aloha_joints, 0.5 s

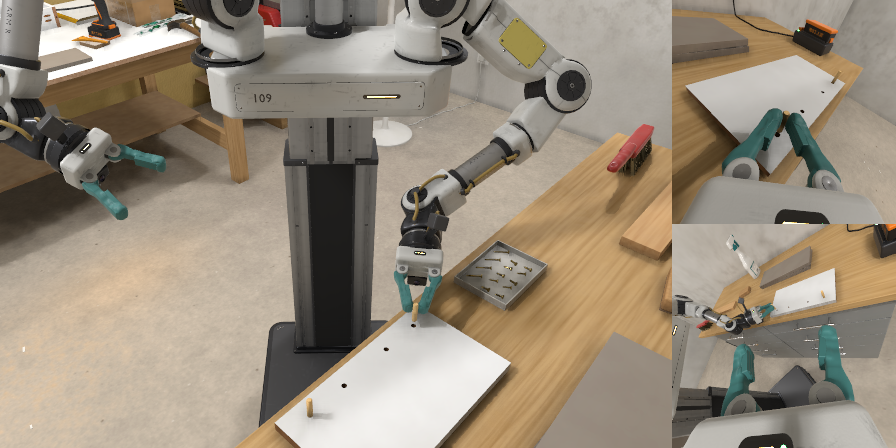R joints 47 42 6 113 -122 -76 -135, 398 -257 253, 31 87 -38, 85 -44 -31, 72. L joints 82 119 33 118 121 53 -69, 422 125 52, 95 -17 -25, -17 -98 0, 5. Torso joints 866. Camera 1029 -1 652, -80 1 -59, 1 100 -1
[1.435, 2.072, 0.574, 2.053, 2.107, 0.927, -1.197, 0.07, 0.826, 0.730, 0.109, 1.973, -2.130, -1.325, -2.359, 1.00, 0.866]

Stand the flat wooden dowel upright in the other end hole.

[1.492, 2.129, 0.568, 2.013, 2.060, 0.872, -1.210, 0.00, 0.826, 0.731, 0.108, 1.972, -2.130, -1.324, -2.360, 1.00, 0.867]
